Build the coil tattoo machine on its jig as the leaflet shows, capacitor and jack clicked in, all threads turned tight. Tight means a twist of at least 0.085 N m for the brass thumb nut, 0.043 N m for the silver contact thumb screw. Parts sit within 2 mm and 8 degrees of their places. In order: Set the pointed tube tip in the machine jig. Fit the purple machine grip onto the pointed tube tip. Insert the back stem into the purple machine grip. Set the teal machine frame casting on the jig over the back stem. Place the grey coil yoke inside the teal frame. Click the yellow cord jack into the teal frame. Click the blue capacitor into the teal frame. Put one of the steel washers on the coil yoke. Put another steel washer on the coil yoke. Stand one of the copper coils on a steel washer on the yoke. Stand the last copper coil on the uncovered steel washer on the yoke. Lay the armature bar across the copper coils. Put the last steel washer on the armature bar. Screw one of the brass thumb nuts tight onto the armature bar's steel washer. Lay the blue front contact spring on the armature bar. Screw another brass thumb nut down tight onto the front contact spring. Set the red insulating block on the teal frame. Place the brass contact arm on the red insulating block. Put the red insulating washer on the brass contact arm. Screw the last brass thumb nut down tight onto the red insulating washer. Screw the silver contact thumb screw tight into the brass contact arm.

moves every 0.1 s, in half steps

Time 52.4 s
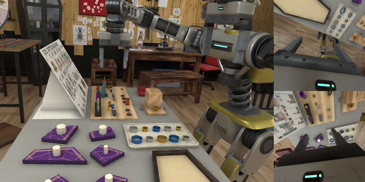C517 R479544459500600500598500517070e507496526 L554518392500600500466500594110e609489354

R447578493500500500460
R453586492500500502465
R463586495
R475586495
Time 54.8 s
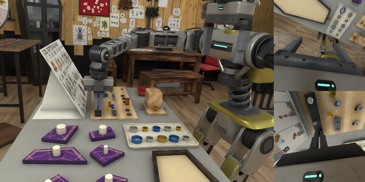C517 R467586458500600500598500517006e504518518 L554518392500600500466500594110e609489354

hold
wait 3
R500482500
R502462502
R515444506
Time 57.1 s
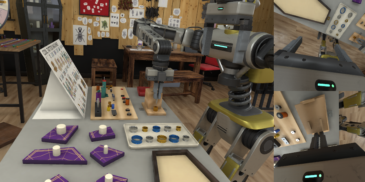C517 R527578478500600500599500517006e507507545 L554518392500600500466500594110e609489354

R500508500
R500504500
hold
hold
R500502500
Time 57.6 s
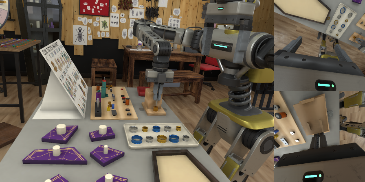C517 R527579478500600500599500517006e507508545 L554518392500600500466500594110e609489354

R500508500
R498512500
R498512500
R500510498
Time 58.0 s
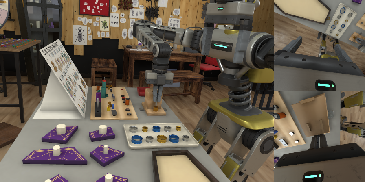C517 R527581478500600500599500517006e506509545 L554518392500600500466500594110e609489354

R500510498
R500512500
R500512500
R500512500
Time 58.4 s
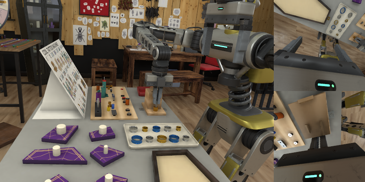C517 R527583478500600500599500517006e506511544 L554518392500600500466500594110e609489354

R500510500
R500508500
hold
hold
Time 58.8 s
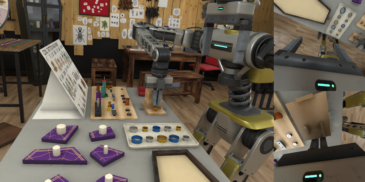C517 R527585478500600500599500517006e506512544 L554518392500600500466500594110e609489354

R500500500500498500510
R500500500500498500506
hold
hold
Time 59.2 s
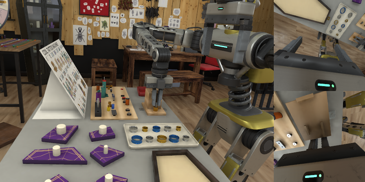C517 R527585477500600500598500517012e506512544 L554518392500600500466500594110e609489354

hold
hold
hold
R500478500
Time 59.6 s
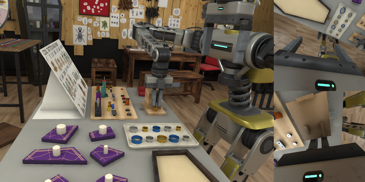C517 R527585477500600500598500517012e506512544 L554518392500600500466500594110e609489354

R500454500
R498428500e508456511
R490414503
R461430509
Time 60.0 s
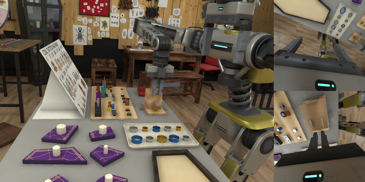C517 R526571478500600500598500517012e508504547 L554518392500600500466500594110e609490354

R426458516500500500522
R402488522
R396506524
R394514525
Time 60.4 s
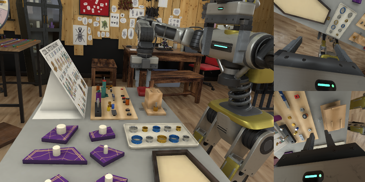C517 R510566481500600500598500517034e510504554 L554518392500600500466500594110e609490354

R392514525e501510506
R392514525e498508498
R392514525e495510491
R394514523e492514483
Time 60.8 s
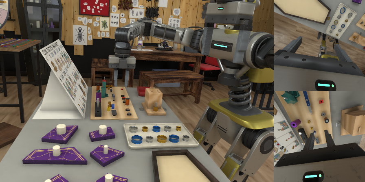C517 R487569487500600500598500517034e510507554 L554518392500600500466500594110e609489354

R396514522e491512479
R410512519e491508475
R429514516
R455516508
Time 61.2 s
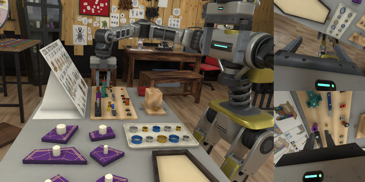C517 R465572492501600500598499517034e508509549 L554518392500600500466500594110e609489354

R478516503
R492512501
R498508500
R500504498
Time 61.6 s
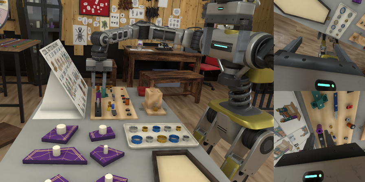C517 R462575492500600500598500517034e507510548 L554518392500600500466500594110e609489354

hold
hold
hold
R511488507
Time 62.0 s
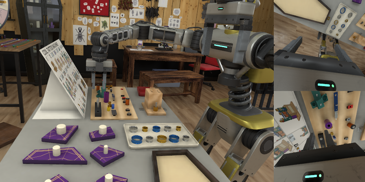C517 R462575492500600500598500517034e507511548 L554518392500600500466500594110e609489354

R522478513
R527486517
R526502515
R517512510
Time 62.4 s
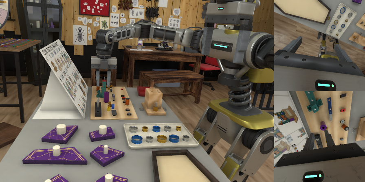C517 R467573495500600500598500518034e509509553 L554518392500600500466500594110e609489354

R509512505
R502510502
R500506500
hold
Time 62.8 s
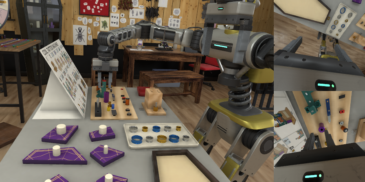C517 R468575496500600500598500517034e509510554 L554518392500600500466500594110e609489354

hold
hold
R508490503
R513484506
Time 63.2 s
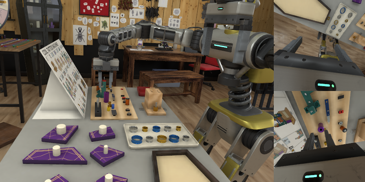C517 R469574496500600500598500518034e510510555 L554518392500600500466500594110e609489354

R511492507
R507508505
R502514502
R500510500
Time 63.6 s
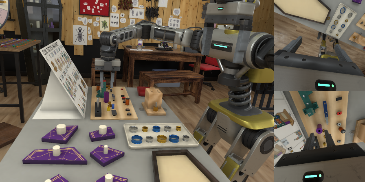C517 R470575497500600500598500517034e510510557 L554518392500600500466500594110e609489354

hold
hold
hold
R500514500
R500528500
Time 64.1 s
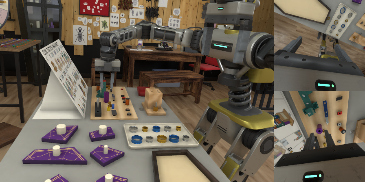C517 R470576497500600500598500517034e510510556 L554518392500600500466500594110e609489354

R500534500
R500530500
R500528500
R500524500
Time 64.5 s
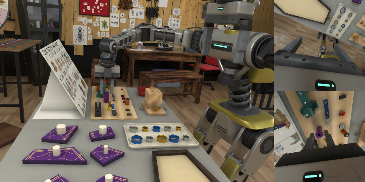C517 R470582497500600500598500517034e510513556 L554518392500600500466500594110e609489354

R500514500
hold
hold
R500500500500502498466
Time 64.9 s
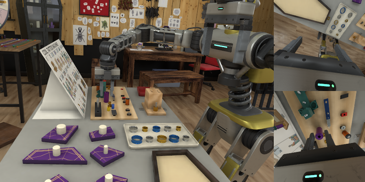C517 R470585497500600500598500517034e510514556 L554518392500600500466500594110e609489354

hold
R500500500500500500500
hold
hold
hold
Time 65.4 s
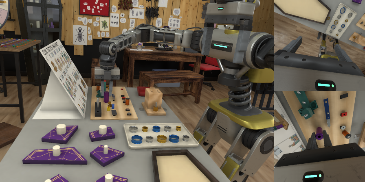C517 R470585497500600500599500517024e510514556 L554518392500600500466500594110e609489354

R506472497
R519446493
R550442483
R581452473e508472511
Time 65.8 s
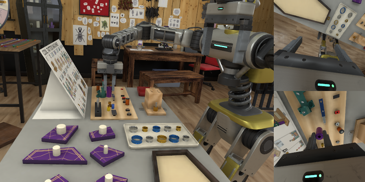C517 R475576495500600500599500517024e511511558 L554518392500600500466500594110e609489354

R596458467e507472509
R600464464e505474503
R602468464
R602468466
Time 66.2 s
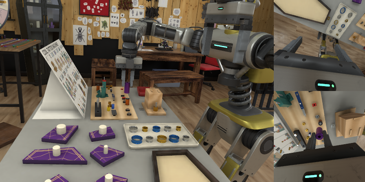C517 R497568488500600500599500517024e512505558 L554518392500600500466500594110e609489354

R602466466
R600468464
R600478464
R594494467
